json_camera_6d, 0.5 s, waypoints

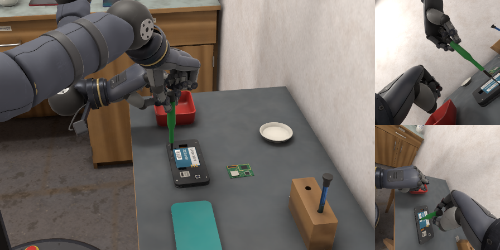R -30 -42 907, 6 83 56, 54 -50 68, 2, tips 14 34 124, 16 58 125, 6 45 63, -10 43 56, -22 42 50. L -31 -58 1036, 85 30 43, -50 68 53, 0, tips 21 -44 80, 18 -48 125, 6 -43 74, -10 -40 67, -22 -39 60. Base. Camera 1489, -1 -83 -56
{"right": {"position": [-0.030, -0.042, 0.907], "rotation": [-0.841, -0.258, 0.476, 0.538, -0.501, 0.678], "gripper": 0.002, "thumb": [0.014, 0.034, 0.124], "index": [0.016, 0.058, 0.125], "middle": [0.006, 0.045, 0.063], "ring": [-0.010, 0.043, 0.056], "little": [-0.022, 0.042, 0.050]}, "left": {"position": [-0.031, -0.058, 1.036], "rotation": [0.132, 0.667, -0.733, -0.502, 0.683, 0.531], "gripper": 0.000, "thumb": [0.021, -0.044, 0.080], "index": [0.018, -0.048, 0.125], "middle": [0.006, -0.043, 0.074], "ring": [-0.010, -0.040, 0.067], "little": [-0.022, -0.039, 0.060]}, "base": [0.000, 0.000, 0.000]}

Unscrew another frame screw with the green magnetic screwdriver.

{"right": {"position": [-0.030, -0.040, 0.909], "rotation": [-0.996, 0.082, -0.041, -0.082, -0.582, 0.809], "gripper": 0.000, "thumb": [0.016, 0.055, 0.116], "index": [0.020, 0.036, 0.115], "middle": [0.006, 0.045, 0.063], "ring": [-0.011, 0.042, 0.056], "little": [-0.022, 0.042, 0.050]}, "left": {"position": [-0.030, -0.058, 1.036], "rotation": [0.132, 0.667, -0.733, -0.503, 0.682, 0.531], "gripper": 0.000, "thumb": [0.021, -0.044, 0.080], "index": [0.017, -0.048, 0.124], "middle": [0.006, -0.043, 0.075], "ring": [-0.010, -0.040, 0.067], "little": [-0.022, -0.039, 0.060]}, "base": [0.000, 0.000, 0.000]}
